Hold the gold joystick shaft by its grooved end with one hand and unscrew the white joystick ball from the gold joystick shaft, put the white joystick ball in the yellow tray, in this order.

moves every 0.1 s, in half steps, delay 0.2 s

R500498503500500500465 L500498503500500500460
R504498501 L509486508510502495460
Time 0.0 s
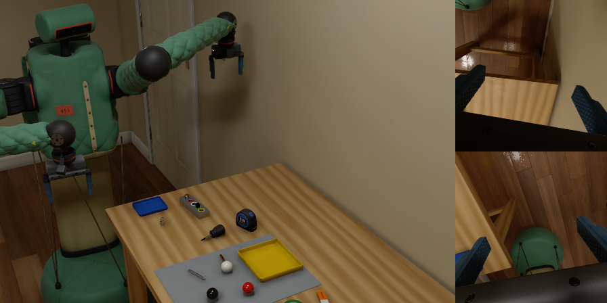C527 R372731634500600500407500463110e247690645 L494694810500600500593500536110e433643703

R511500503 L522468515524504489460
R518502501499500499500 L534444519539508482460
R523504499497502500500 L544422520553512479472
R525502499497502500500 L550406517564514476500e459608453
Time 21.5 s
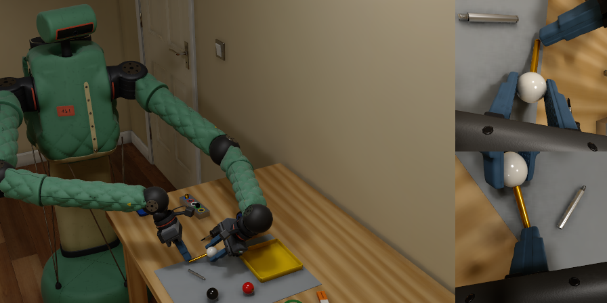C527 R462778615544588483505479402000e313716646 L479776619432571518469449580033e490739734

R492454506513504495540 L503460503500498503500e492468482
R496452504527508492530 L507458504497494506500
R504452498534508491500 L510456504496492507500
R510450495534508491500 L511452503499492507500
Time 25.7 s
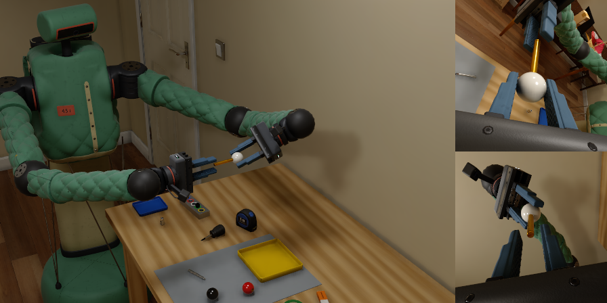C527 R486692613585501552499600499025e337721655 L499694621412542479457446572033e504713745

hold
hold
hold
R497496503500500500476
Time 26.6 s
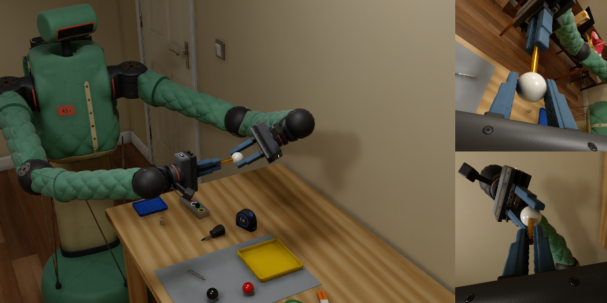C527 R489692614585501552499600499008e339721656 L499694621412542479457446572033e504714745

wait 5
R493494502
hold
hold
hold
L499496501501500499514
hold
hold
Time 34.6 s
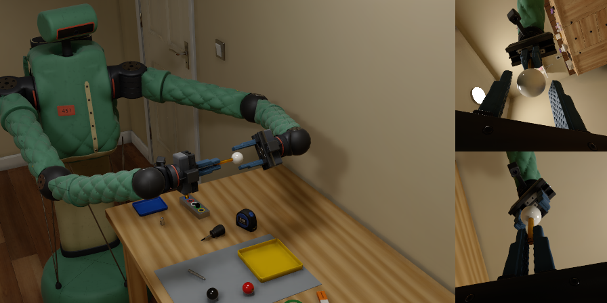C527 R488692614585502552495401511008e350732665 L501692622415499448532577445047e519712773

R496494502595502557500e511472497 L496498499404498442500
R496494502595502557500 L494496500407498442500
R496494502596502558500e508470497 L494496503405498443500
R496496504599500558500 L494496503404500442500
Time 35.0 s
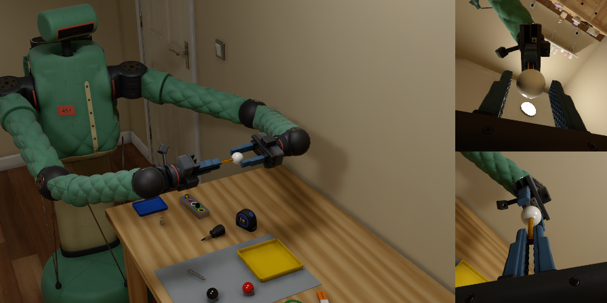C527 R488692614585501552531418452008e349731664 L501692621415498448551516416047e518718771

R496496502595502557500 L496496502405498443500
R496496502595502557500e513472498 L496494499405498443500
R496494502598502557500 L496498502404498442500
R496494502598502557500 L494496500404498442500
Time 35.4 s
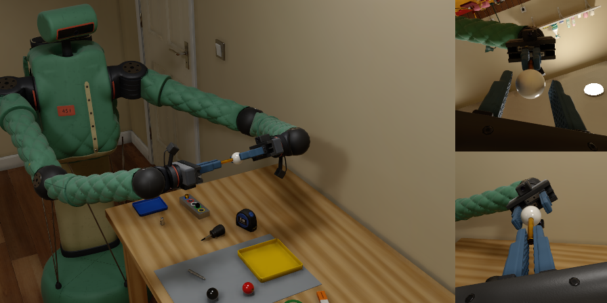C527 R488692614585502552552486416008e347730663 L500692621415498448542439433047e515726769

R496496502595500557500e511470503 L496496502405498443500
R494494503595500557500 L496496502405498443500
R496494502596502558500 L496496502404498442500
R497496503595502557500e513474501 L496496502405498443500
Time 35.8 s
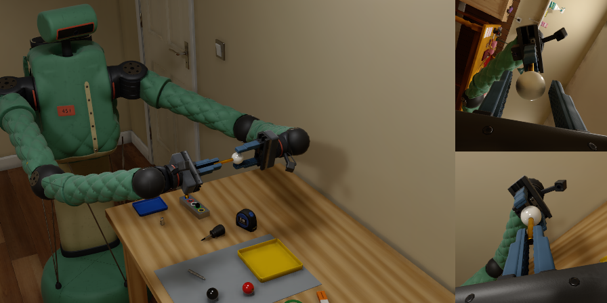C527 R488692614585501552540564434008e345728661 L500692621415499448506400493047e512732766

R496496502596502558500 L496494502404500442500
R494496500599502558500 L494496500404500442500
R496494502598502557500e514474502 L494496500405498443500
R496496504596502558500 L496496502404498442500
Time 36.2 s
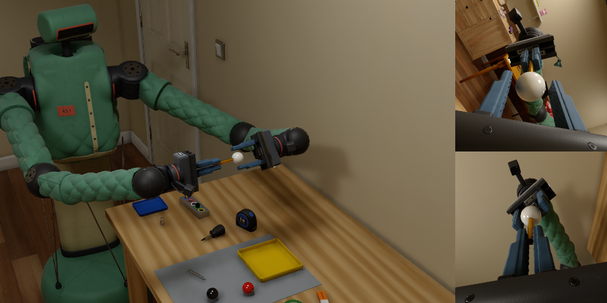C527 R488692614585502552501600495008e343726659 L500692621415499448466426558047e508739762

R494494503595502557500 L496496502404498442500
R496496502595502557500e514470502 L494496500404500442500
R496496502595502557500 L496496502405500443500
R496492502596502558500 L497494500405498443500
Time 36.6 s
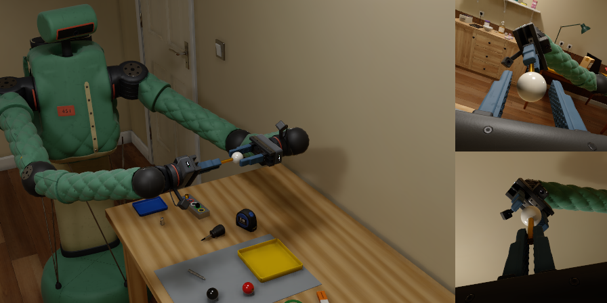C527 R488692614585502552462570560008e341723657 L500692621415499448448500585047e504744758

R496496504598502557500 L496496502405498443500
R497494503595502557500e517474505 L496494502405500443500
R496496502595502557500 L496496502405500443500
R494494500596502558500e516470504 L494496500404498442500
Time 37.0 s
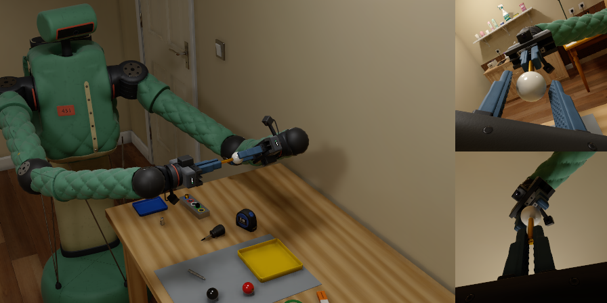C527 R488692614585501552448495585008e338720656 L499692621415499448463573558047e499749753

R496498502588502553500 L494496500412498447500
R496494502556502534500 L494496500442500465500
R496494504520500511500
R496494504504500501500
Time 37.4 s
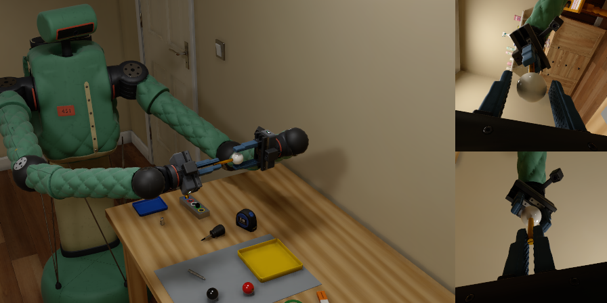C527 R488692614585502552467424556008e336716654 L499692621415499448502600495047e495752749

R497496503 L497496503500500500500
hold
L496496502500500500460
L496496502500500500460
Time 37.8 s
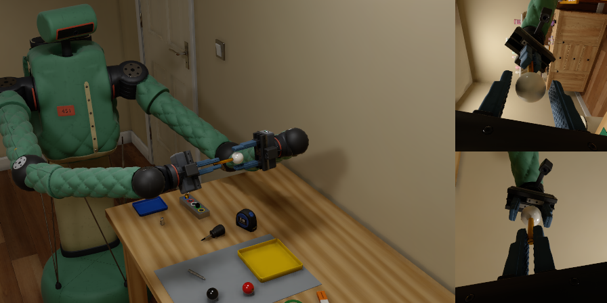C527 R488692614585501552472418549008e336716654 L499692621415499448507599486047e494752749

L496496502500500500460
L497494503500500500460
hold
hold
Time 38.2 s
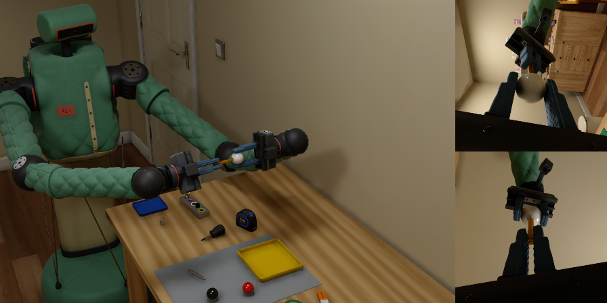C527 R488692614585501552471418549008e336716654 L499692621415499448507599486033e494752749

R496496502493500496500 L497496500507500504500
R496496502460500476500 L497496500539500523500
R496496504425498454500e536504517 L497496503575500546500
R496496504407498444500 L497496503593500556500
R496494504404498442500 L497494503596502558500
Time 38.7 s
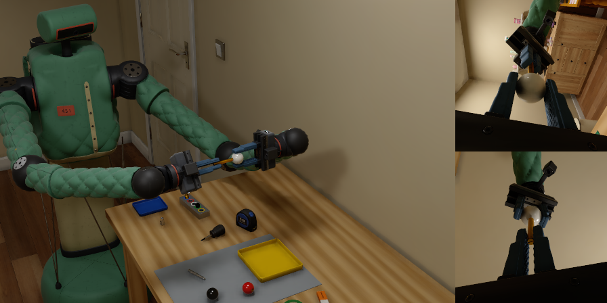C527 R488692614585502552466426559008e336716654 L499692620415499448500600497033e495752749

R497496503402498440500 L499496501596502558500
R497496503405498440500e540506519 L499496501598500557500
R496496502405498440500 L497496500598500557500
R494494503404498442500 L496494502595500557500
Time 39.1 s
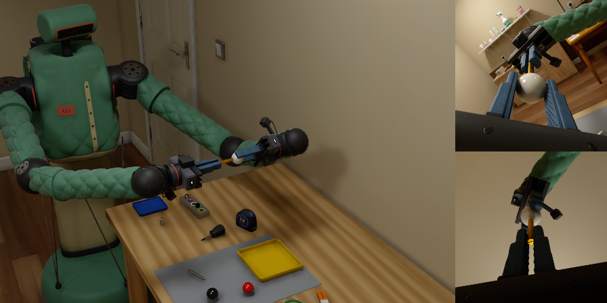C527 R488692614586502552448498586008e338720656 L499692621414499448462571560033e500748753

R496496504402498440500 L497496503596500558500
R497494503407498442500e537498519 L497496503595500557500
R497494503402498440500 L499496501598502560500
R496494502404498442500 L496496502596502558500
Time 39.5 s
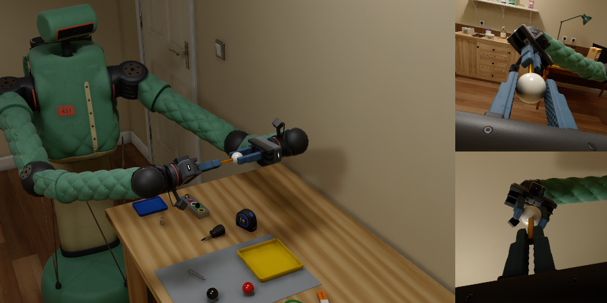C527 R488692614586502552463572558008e341724657 L499692621415499448448496585033e504744758

R496498502404498442500e536496517 L496498502596502555500
R497496503402498440500 L497496503598502557500
R497494503404498442500 L497494503596502558500
R497496503404498442500e532490516 L497494503596502558500
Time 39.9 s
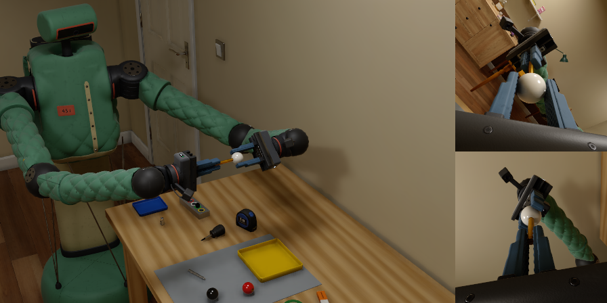C527 R488692614585502552502600493008e343726659 L499693621414499448468423555033e508738762

R496496502402498440500 L497494503598502557500
R496496502404498442500 L496494502596502555500
R496496502404500442500 L497496503598502557500
R497496503404500442500e527488512 L499496504595502557500
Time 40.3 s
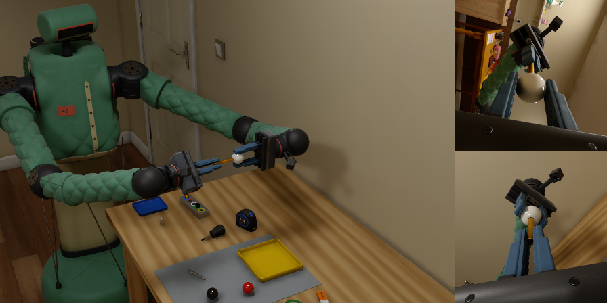C527 R488692614585501552540562433008e345728661 L499692621414498448509401489033e512732765

R496496502404498442500 L502496504595502557500
R496496502402498443500 L502494504596502558500
R494496500404500442500e523488511 L502496504596502555500
R494496500405500443500 L503494506596502555500
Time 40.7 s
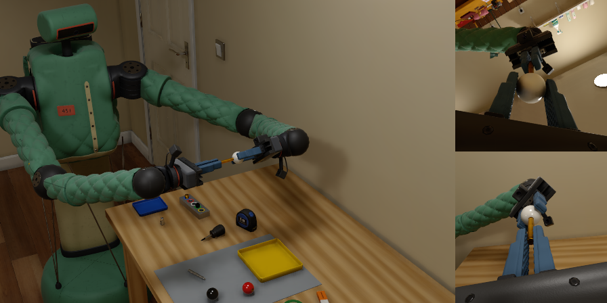C527 R488692614585501552552483416008e348730663 L499692621415498448544444430033e515725769

R493496502402498440500 L503494506598502557500
R493496502402498440500 L504494507596502558500
R492496500402498440500e523482508 L506496506598502560500
R491496497409498447500 L506496506591502553500
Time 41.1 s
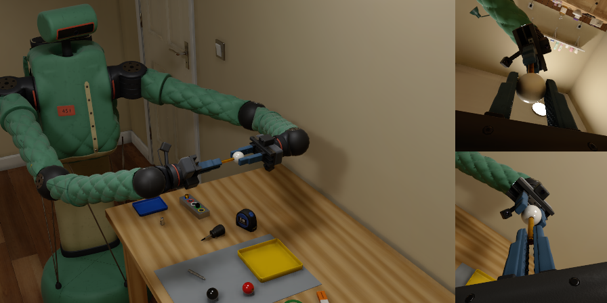C527 R489692614585501552529416454008e349731664 L500692621415498448550522417033e518718771

R490496499443498468500 L504494504556500534500
R490496499478500488500 L503494506522500512500
hold
L504494504
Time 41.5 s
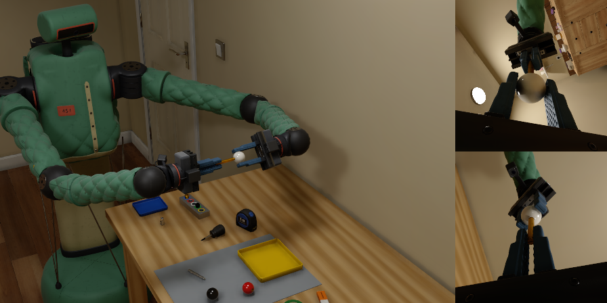C527 R489692615585502552495401511008e351732665 L500692621415498448530580448033e519712773

L504496504497498500514
hold
L503494506499500499500
hold
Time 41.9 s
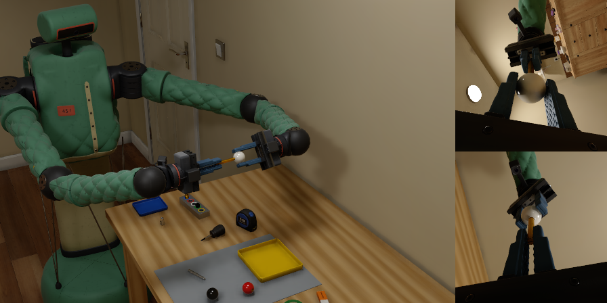C527 R489692615585502552494401513008e351732666 L500692621415498448529581450036e519712773

R496494502507500501500 L496496502493500496500
R496494502540500522500 L496496502460498476500
R497496503576500545500e511472500 L496496502425498454500
R497496503593502556500 L494498500407498444500
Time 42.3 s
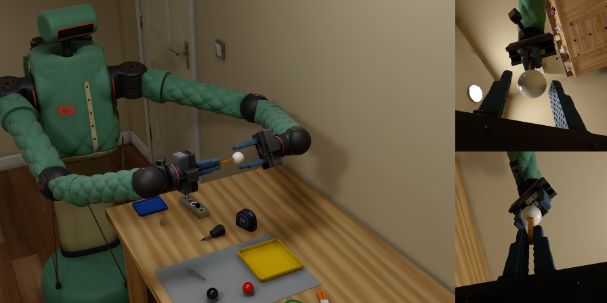C527 R488692614585501552495401511008e350732665 L501692622415498448530580448047e519712773

R494496500595502557500 L494498500405500443500e481534468
R493496502596502558500 L494496500404500442500
R494494503595502557500 L496494502404498442500
R497496503596502558500e510472498 L496498502404498442500
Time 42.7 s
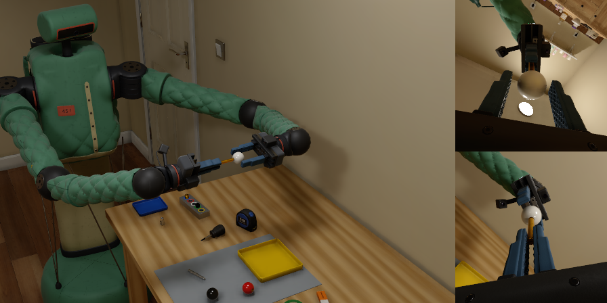C527 R488692614585501552530418451008e349731664 L501693622415498448551520416047e518718772

R497496503595500557500 L496496502405498443500
R496494502596500558500 L494496500404498442500
R496494502595502557500e511472500 L494496500405498443500
R496494502595502557500 L496494502404500442500
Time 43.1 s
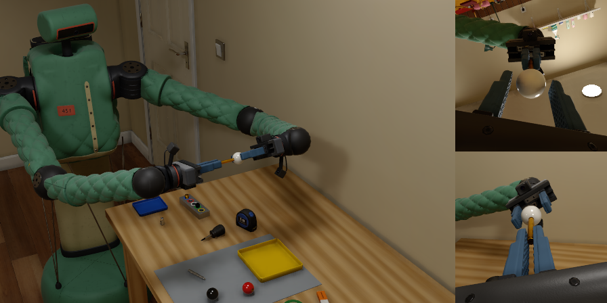C527 R488692614585502552552487415008e347730663 L501692622415499448542441432047e516725769

R493496502596502555500 L496496502404498442500
R496496502599502558500e513474501 L496496502401498442500
R497496503595502557500 L494498500405500443500
R496494502596502558500e511470500 L497496500404498442500
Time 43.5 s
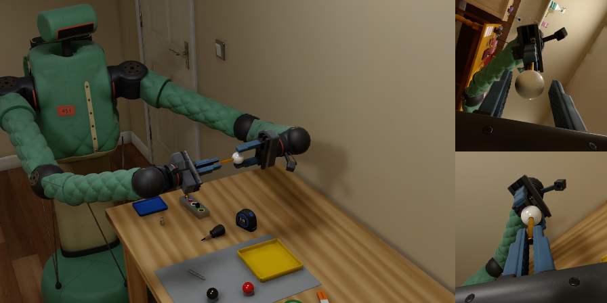C527 R488692614585501552539564434008e345729661 L500692621415499448506401492047e512732766

R494496503596502558500 L496496502404498442500
R494494500596502555500e513474501 L496496502405498443500
R497494503598502557500 L494496500402500443500
R496496502595502557500 L494494500405500443500
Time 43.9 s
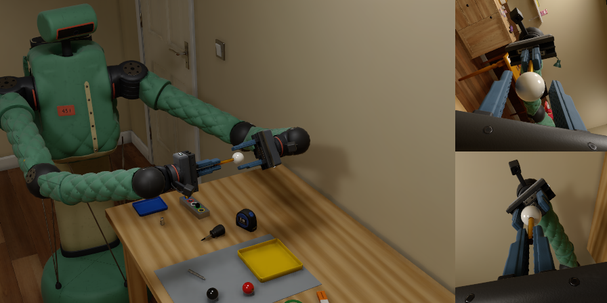C527 R488692614585502552501600495008e343726659 L500692621415499448466424556047e509738762

R496496504598502560500e517472500 L496496502402498440500
R494496503598502557500 L496496502402498440500
R496492502596502555500e513470501 L496494502404498442500
R496494502595502557500 L494494500405500443500
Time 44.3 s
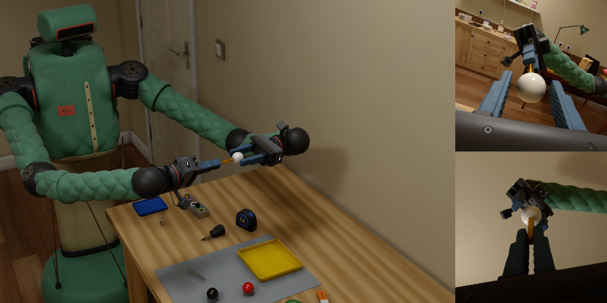C527 R488692614585502552462571560008e341724658 L500692621415499448448498585047e504744758

R496494502595502557500 L496496502405500443500
R496496502596502558500 L496496502402500443500
R496496502595502557500e517470502 L497496500404498442500
R496494502595502557500 L494496500404498442500
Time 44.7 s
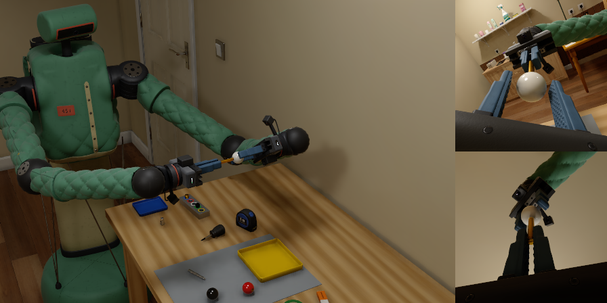C527 R488692614585501552448495585008e338720656 L500692621415499448463573558047e500749753

R493496502591502553500 L496494502411498446500
R496496504556500534500 L496496502445500467500
L499496501478500488500
hold
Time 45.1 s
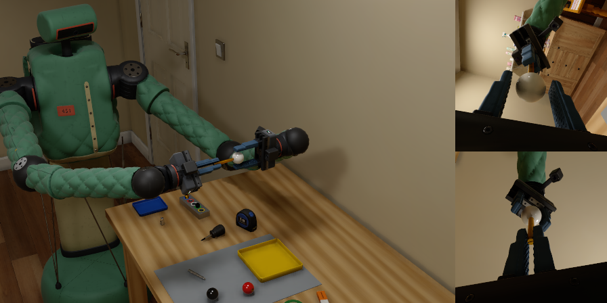C527 R488692614585501552467424556008e336716654 L499692621415499448502600495047e495752749

hold
R496494502501502499500 L494496503503500500460
R496494502494500494500 L493496502507500504460
R496496502460500476500 L494496500539500523460
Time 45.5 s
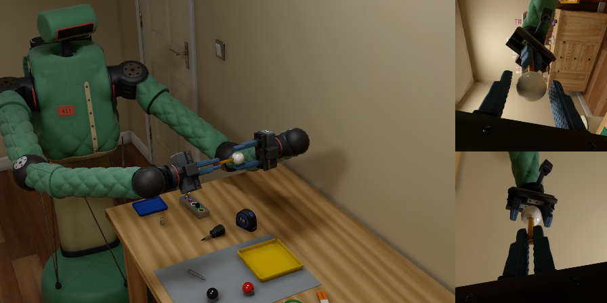C527 R488692614585502552471418549008e336716654 L500692621415498448507599485047e495752749

R497496503425500454500e534504516 L497496500576502545490
R497496506409498444500 L497496503593502556490
R497494506404498442500 L497496503596502558490
R497496506404498442500 L497496503595502557500
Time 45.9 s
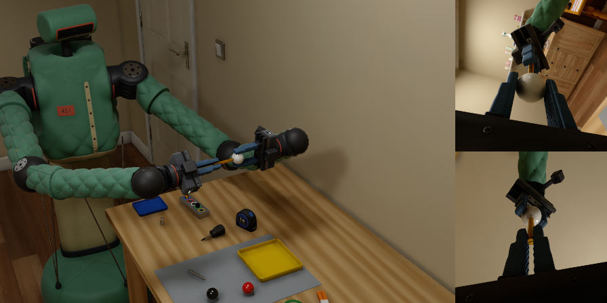C527 R488692614586502552459440569008e336717654 L499692621415499448490599513033e496751750

R497496503405496440500e542506523 L496496502596502555500
R496494502405496440500 L496496502598500557500
R497494503402498440500 L496496502599500558500
R497494503402498440500e537502522 L497496503596502558500
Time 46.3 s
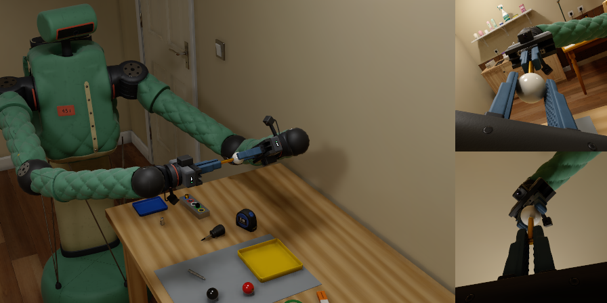C527 R488692614585502552449518584008e339721656 L499692621415499448456555571033e501747755

R497496503402498440500 L496496502596502558500
R497496503405498440500e536496517 L496496502596502558500
R497496503405498440500 L496496502596502555500
R497494503405498443500 L496496502595502557500
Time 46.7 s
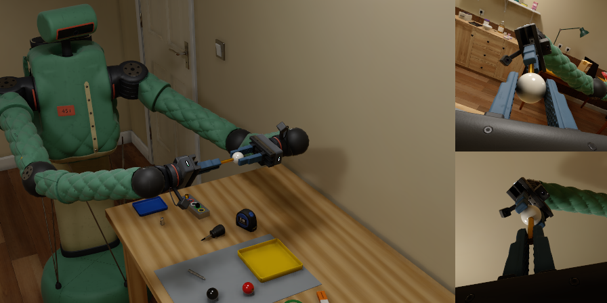C527 R488692614585502552471586543008e341724658 L500692621415498448450474583033e505743759

R497496503402498440500 L496496502598502560500
R497496503405498440500e530492515 L496496502595502557500
R497496503404498439500 L496496502598502557500
R497494503405500443500 L494494503595502557500
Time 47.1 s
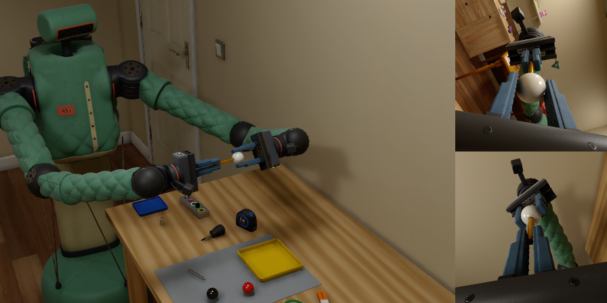C527 R488692614585502552513596475008e344727660 L500692621415498448477411540033e510737763

R497496503404500442500 L497494503596502558500
R497496503402498440500e532488516 L497494503596502558500
R497498503404498442500 L499496504595502557500
R497496503404500442500 L499494504596502558500
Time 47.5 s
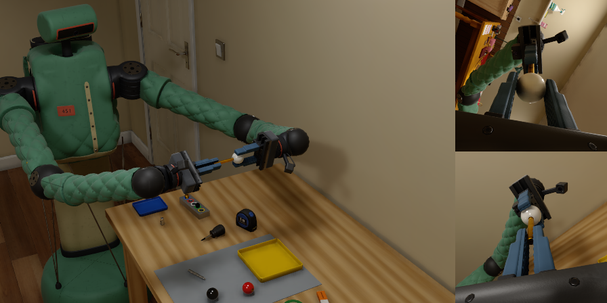C527 R488692614585502552546544423008e346729662 L500692621415498448519406471033e513731766

R496496502405500443500e527488512 L502494504595502557500
R496496502402500440500 L502494504598502557500
R494498500404500442500 L502494504596502555500
R494498500405498443500e524480509 L503496506595500557500
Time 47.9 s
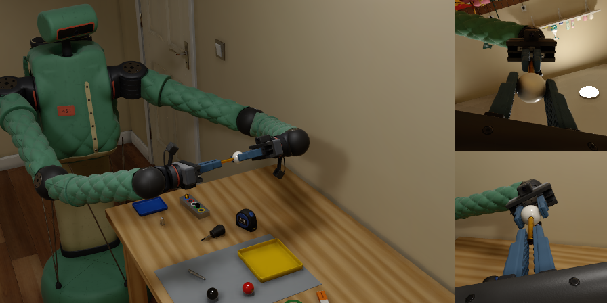C527 R488692614585501552549463421008e348730663 L500692621414498448548462421033e516724770

R494496500402498443500 L504494504596500558500
R493496502402500443500 L506494506595502557500
R492496500409500444500 L504494504591502553500
R490498499442498465500 L504496504559500534500
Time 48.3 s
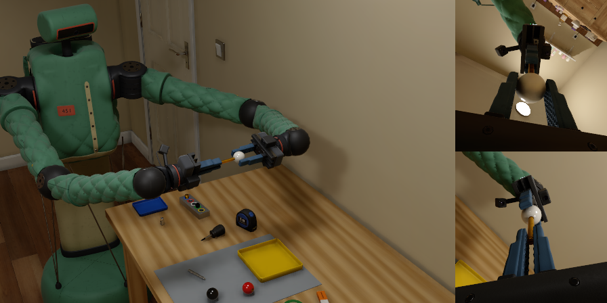C527 R489692614585501552520407470008e350731665 L500692622415498448547542422033e518717772

hold
hold
hold
L504494504499498499514
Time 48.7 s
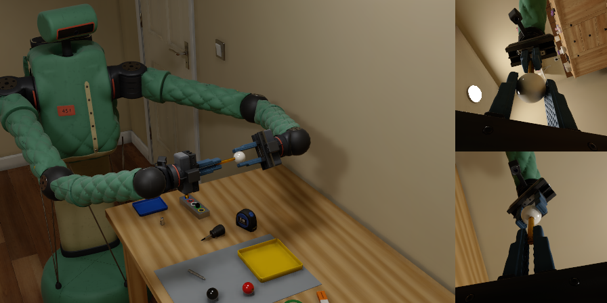C527 R489692615586501552494401512008e351733666 L501692622414499448529581450033e519712773

R490494499
hold
hold
R496494502500500500500
hold
